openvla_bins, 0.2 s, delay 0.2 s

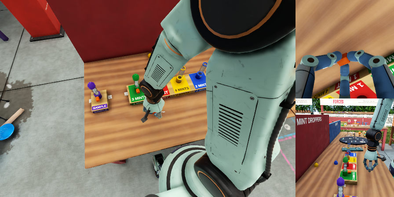R 32 69 673, 5 47 88, -54 -73 42, 14, tips 0 -15 146, 12 7 146, -14 8 146. Base. Head -14 62. Camera 685, 0 -47 -88

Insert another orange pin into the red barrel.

142 112 131 131 92 63 0 128 128 128 128 128 128 129 127 128 128 128 128 128 128
